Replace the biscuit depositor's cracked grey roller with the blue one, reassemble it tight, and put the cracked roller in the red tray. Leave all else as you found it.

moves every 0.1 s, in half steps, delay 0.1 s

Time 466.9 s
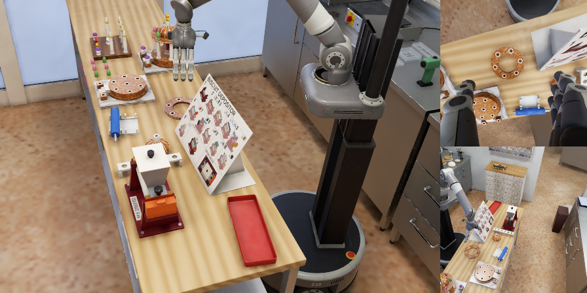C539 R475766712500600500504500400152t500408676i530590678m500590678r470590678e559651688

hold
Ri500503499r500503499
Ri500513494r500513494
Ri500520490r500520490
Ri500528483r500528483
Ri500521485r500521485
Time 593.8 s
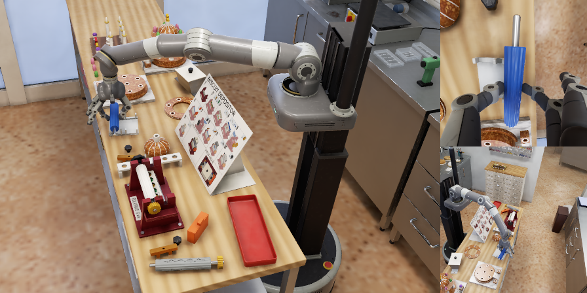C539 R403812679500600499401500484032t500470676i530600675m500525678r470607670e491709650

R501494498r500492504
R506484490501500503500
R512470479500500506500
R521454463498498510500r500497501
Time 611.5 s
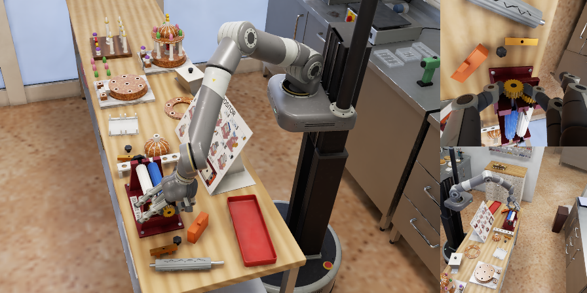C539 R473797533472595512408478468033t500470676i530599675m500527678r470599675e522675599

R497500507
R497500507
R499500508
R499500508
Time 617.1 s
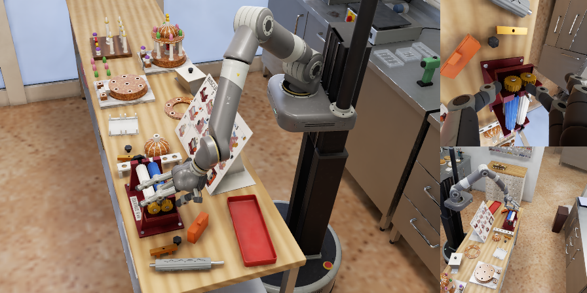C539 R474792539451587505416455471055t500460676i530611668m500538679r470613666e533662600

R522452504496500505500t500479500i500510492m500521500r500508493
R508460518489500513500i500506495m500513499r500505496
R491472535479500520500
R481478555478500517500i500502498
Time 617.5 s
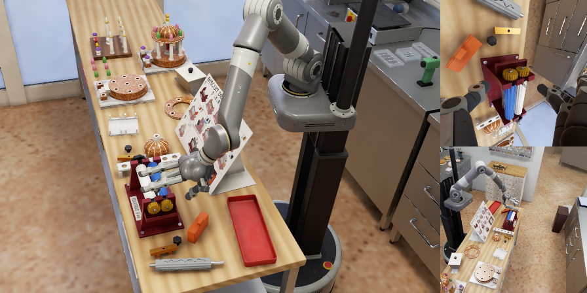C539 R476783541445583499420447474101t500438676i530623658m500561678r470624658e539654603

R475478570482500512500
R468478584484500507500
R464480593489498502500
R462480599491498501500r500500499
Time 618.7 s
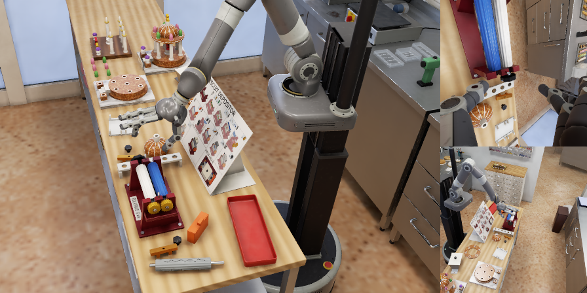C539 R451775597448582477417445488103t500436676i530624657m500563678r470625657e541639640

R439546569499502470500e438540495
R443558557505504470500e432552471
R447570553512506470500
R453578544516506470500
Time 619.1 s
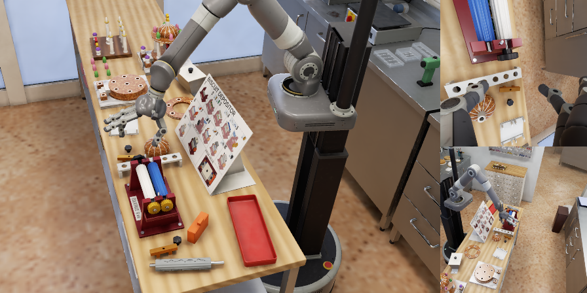C539 R438787612469593479406466490104t500436676i530625657m500563678r470625657e527648639

R454582540520508471500
R458578537518506475500
R464572533517506479500
R473554526513504484500
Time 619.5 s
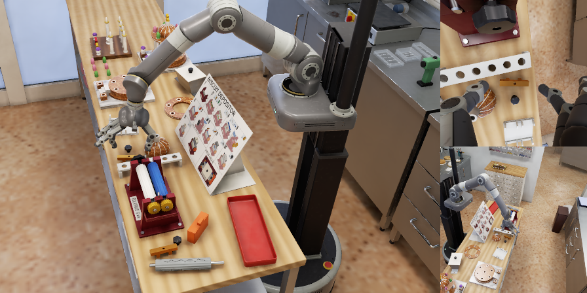C539 R429805622489599493401489492104t500436676i530625657m500563678r470625657e511668628

R482534512508502490500
R491518507506502496500
R496510505503500497500
R497506503
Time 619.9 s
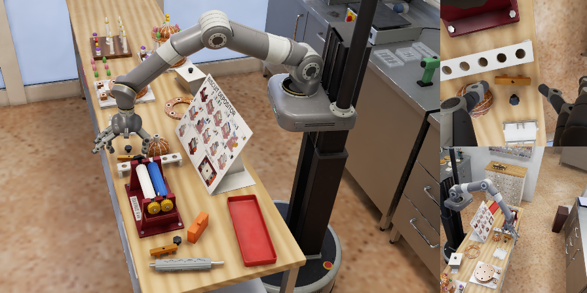C539 R425812625497600500400497493104t500436676i530625657m500563678r470625657e504681624

hold
hold
hold
R500516500500502500500
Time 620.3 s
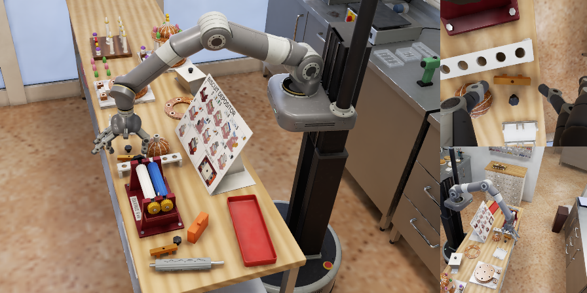C539 R425812625498600500400498493104t500436676i530625657m500563678r470625657e504682624

R500532500
R500536500
R500528500
R499516502
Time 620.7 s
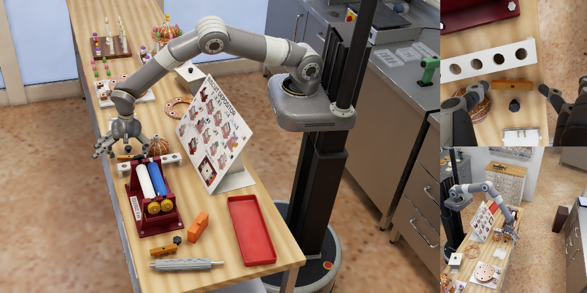C539 R425818625498600500400498494104t500436676i530625657m500563678r470625657e502685624

hold
R500500500
hold
Rt500504499m500495500
Rt500512499m500487500
hold
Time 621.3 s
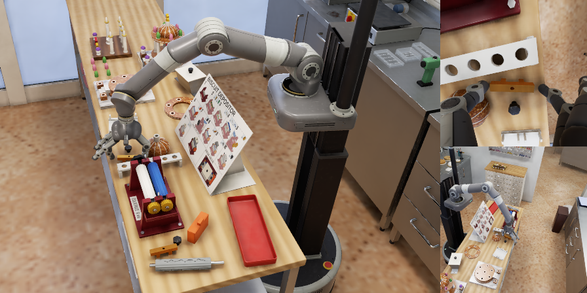C539 R425820625498600500400498494102t500437676i530625657m500562678r470625657e502687624

Rt500503500m500488500
Rt500495500m500498500
Rt500502501i500497503m500489500r500496503
Rt500511500i500493506m500479498r500493506
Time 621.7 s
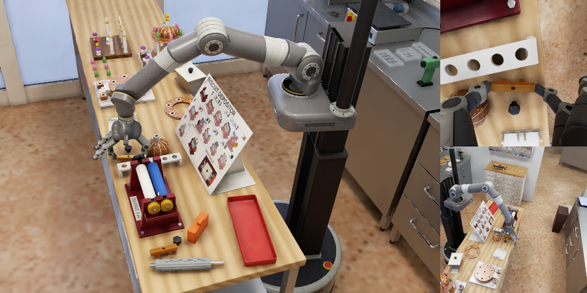C539 R425820625498600500400498494087t500443676i530625657m500553678r470625657e502687624

Rt500517500i500493506m500472496r500493506
R502498501t500516499i500492506r500492506
R500482500t500520498i500492506m500471494r500492506
R500462500i500492506r500492506
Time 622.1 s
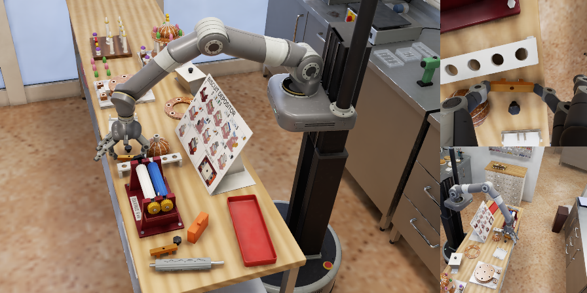C539 R425820625498600500400498494084t500442676i530618662m500549678r470618662e502687624

R501438496i500492505r500492505
R507424488500498500500i500492505r500492505
R519420467500492500500i500492505r500492505
R532424446501488498500i500492505r500492505
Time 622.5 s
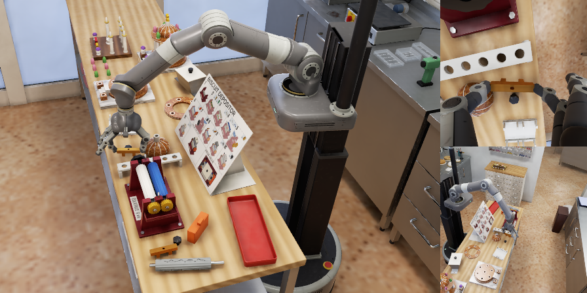C539 R426808624497600499400497493084t500442676i530607670m500549678r470607670e506678624

R540428436501488498500i500492504r500493504
R540430434503486499500
R540428434501486498500
R539428433501486498500i500497501r500498500
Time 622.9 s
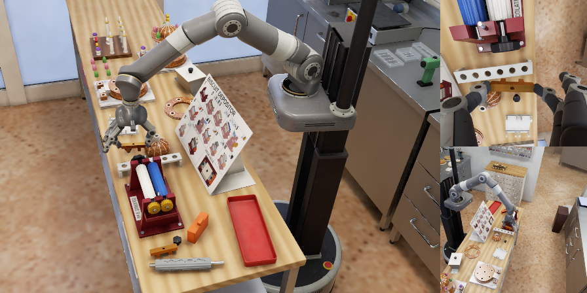C539 R433792611497600500401497483084t500442676i530598675m500549678r470599675e516666619

R539430433501486498500
R540432434501486498500r500498501
R536444439500488500500
R531462448498490499500
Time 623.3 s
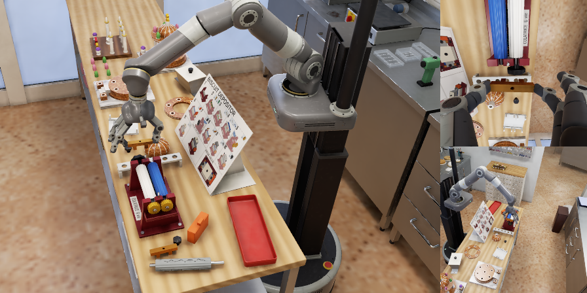C539 R441778598497600500403497474084t500443676i530595676m500550678r470596675e527656616

R519504469499494497500e508504484
R505540491501498498500
R500544500
R499526502
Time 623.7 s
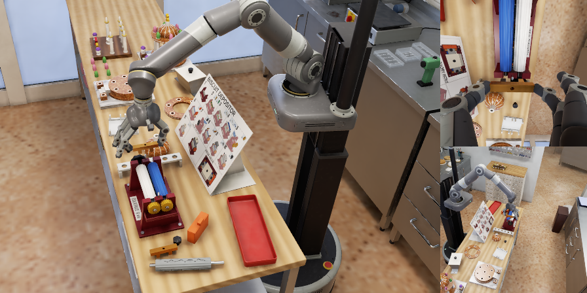C539 R447776589498600500405498468084t500443676i530595676m500549678r470596676e530656613

R502514501
R500508500
R500504500
R500500500
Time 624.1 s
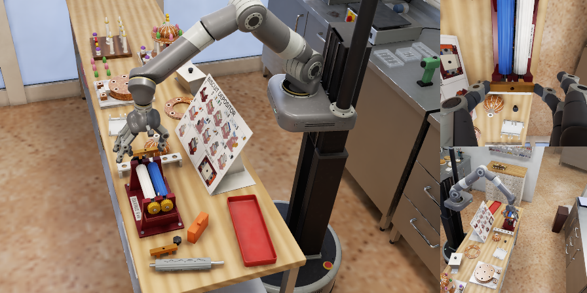C539 R447781589498600500405498468084t500443676i530595676m500549678r470596676e528658612

hold
hold
hold
R501500503497500501500
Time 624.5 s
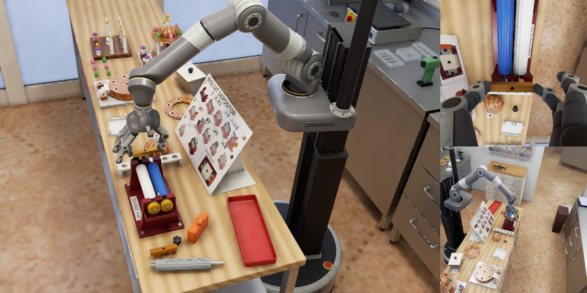C539 R447781589498600500405498468084t500443676i530595676m500549678r470596676e528658612

R501502503
R499500502497500501500
R500500500
R500504500
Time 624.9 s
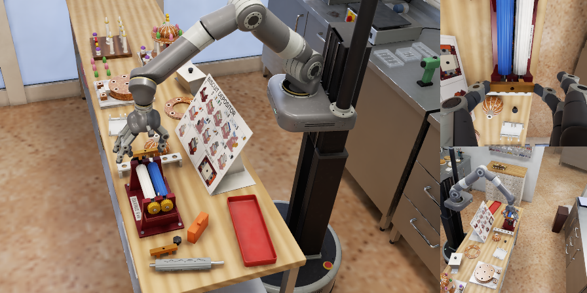C539 R447781589497600498405497468084t500443676i530595676m500549678r470596676e528657613

R500506500
R500508500
R499508502
R501508503
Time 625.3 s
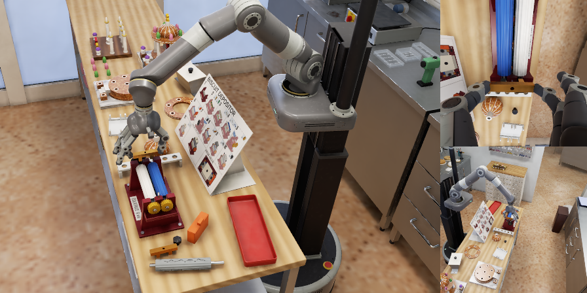C539 R447783589497600498405497468084t500443676i530595676m500549678r470596676e527658612

R502508501
R500508500
R500508500
R500508500
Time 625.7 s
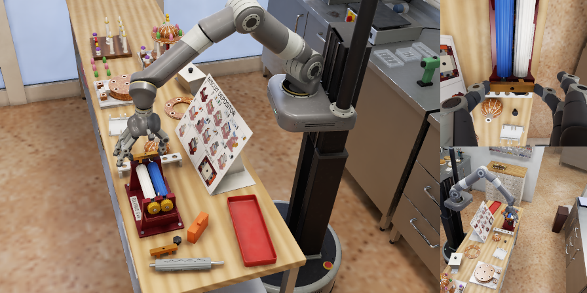C539 R447785589497600498405497468084t500443676i530595676m500549678r470596676e526659612

R502508501
R500508500
R500508500
R500508500
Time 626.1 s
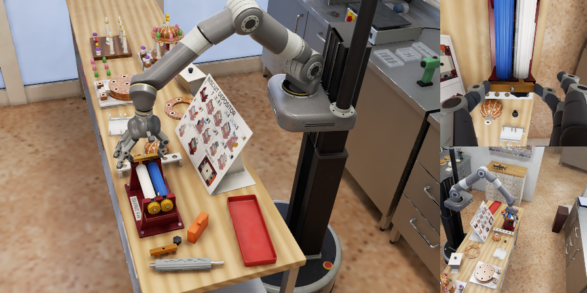C539 R447788589497600498405497468084t500443676i530595676m500549678r470596676e526660612

R502506501
R502504501
hold
hold
Rt500509500m500485498
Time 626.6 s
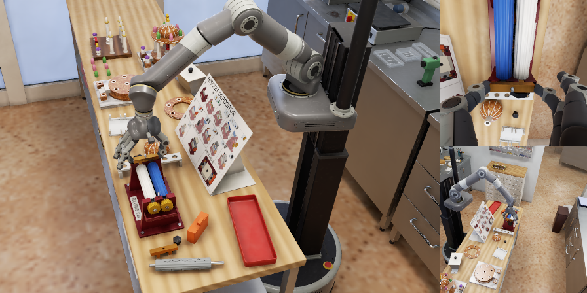C539 R447788589497600498405497468084t500443676i530595676m500550678r470596676e525661612

Rt500499500m500499500
R500502500t500498500m500501500
Rt500497500m500502500
R500498500t500497501m500502500
R500494500
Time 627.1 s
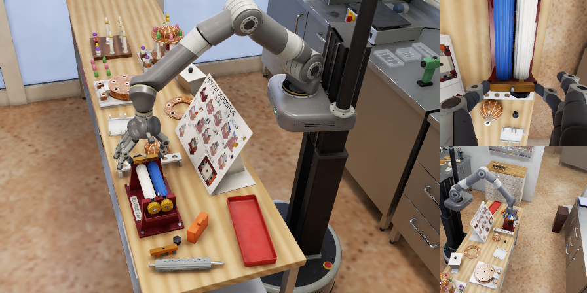C539 R447789589498600498405497468089t500440676i530595676m500553678r470596676e525661612

R500482500
R500468500t500498500i500507497m500504500r500507497
R503456493t500496500i500518490m500509500r500517491
R507454477i500520488r500517490
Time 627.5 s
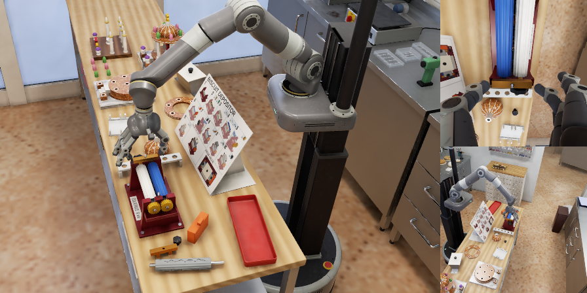C539 R447783589497600498405496468094t500438676i530599675m500555678r470600675e527659612

R515472444t500498500i500518488r500511492
R524490411t500500499i500513490r500512490
R529500398i500509493r500513489
R530500396
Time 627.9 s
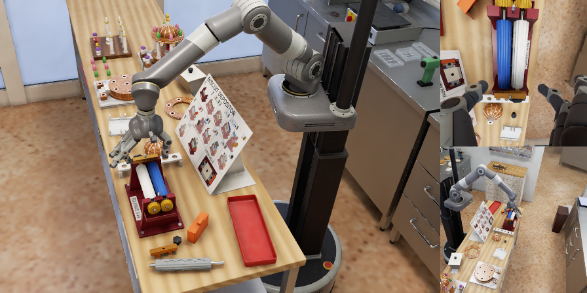C539 R451778574497600498405497468104t500435676i530620661m500562678r470614666e531657609

R528500399i500503498
R528502399501498498500i500501499
R528504399t500499500r500503497
R528508399500500500500r500503497
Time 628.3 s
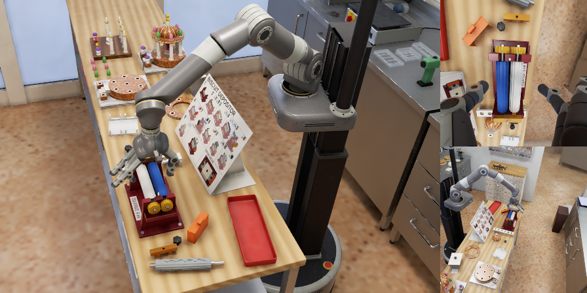C539 R457778551498600499405498467103t500436676i530623658m500562678r470620661e534663598

R526522409i500503497r500503497e511542449
R524540417r500503497
R521558424r500506494
R518572432
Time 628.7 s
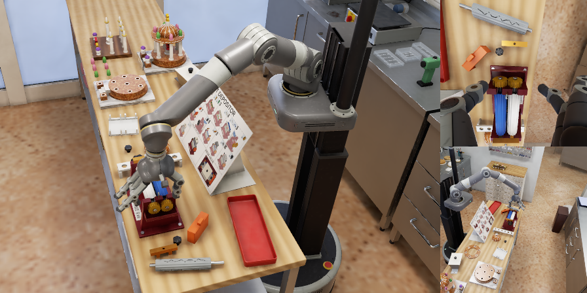C539 R463785531498600499405498468103t500435676i530622660m500562678r470618663e536672587

R518580436r500507494
R518580438
R515574444500500500500i500504496r500503497
R512566451r500503497
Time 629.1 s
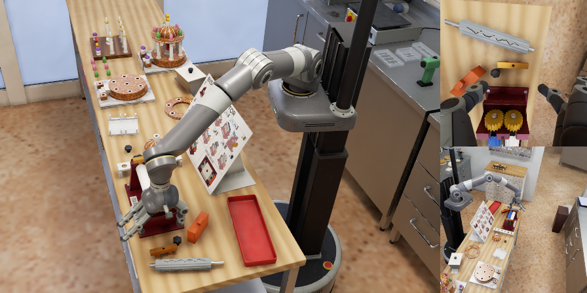C539 R467802517498600500405498468103t500435676i530622660m500562678r470622659e534688578

R509548465r500503497
R506528479i500503497r500503497
R502512488r500505496
R502508494
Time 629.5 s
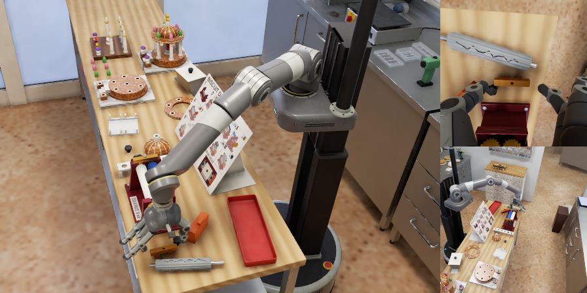C539 R469811510499600500405499468103t500435676i530621660m500562678r470621660e534701574

R499504497
Ri500503497
hold
hold
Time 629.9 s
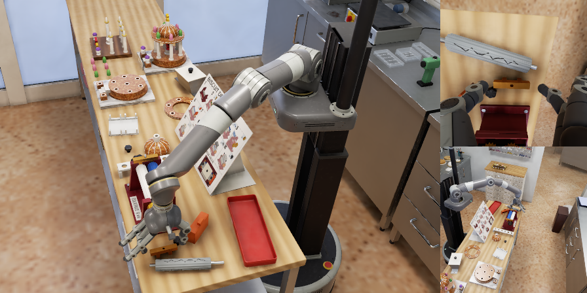C539 R469813509498600499405498468103t500435676i530620661m500562678r470624658e533703574

R498512510499498502500i500503497
R495526518
R496532516i500503497
R498532506i500503497
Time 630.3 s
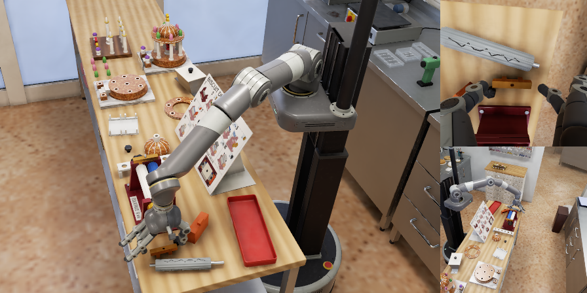C539 R469816512498600499406497467103t500435676i530619662m500562678r470624658e533702574

R500520500i500503497
Ri500503497
Ri500504497
hold
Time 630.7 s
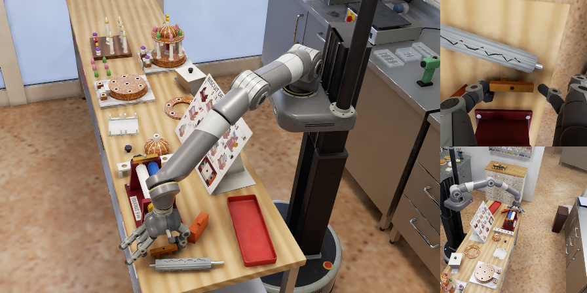C539 R468820512498600499406498467103t500435676i530617664m500562678r470624658e532705574

Rt500505500i500508493m500496500r500501499
Rt500512500m500488500
Rt500512500
Rt500509500m500488500
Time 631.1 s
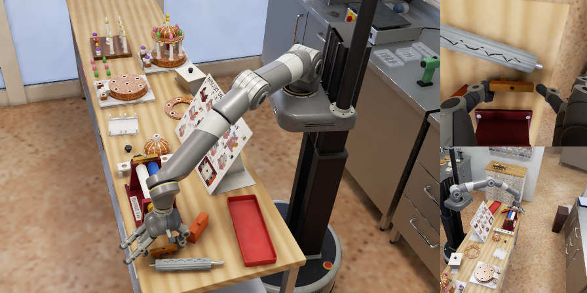C539 R468820512498600499406497467090t500441676i530621660m500555678r470623659e532705574

Rt500495500m500499500
Rt500501500i500502498m500489499r500500499
Rt500509500i500498502m500478497r500496503
Rt500516500i500494505m500472496r500493506
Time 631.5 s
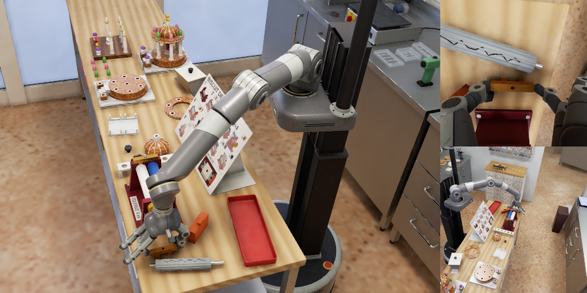C539 R468820512498600499406497467086t500441676i530621661m500551678r470621661e532705574

R500498500t500517499i500492506m500475496r500493505
R500484500t500521498i500492506m500472495r500495504
R500466500i500493505r500495503
R499444502i500493505r500494504
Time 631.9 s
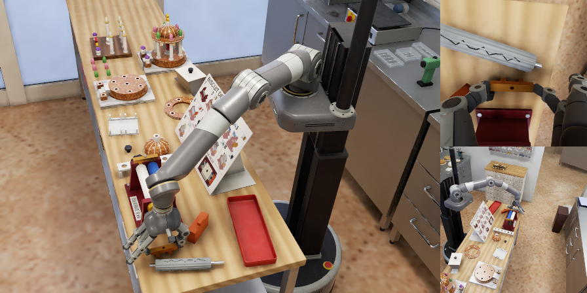C539 R468818512498600499406497467084t500442676i530612667m500549678r470612668e532704574

R499430508
R496422526i500497502m500471495r500494503
R491422546i500500499r500496502
R489420556i500501499r500496502
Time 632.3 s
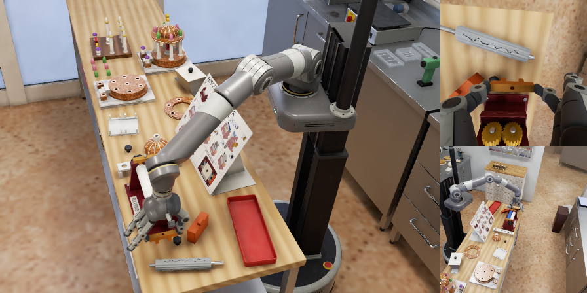C539 R468803515497600499406497467084t500442676i530606671m500549678r470604672e534693577

R490422560i500499500r500495502
R490424560i500494503
R490424560r500495502
R488424560i500494503r500495502
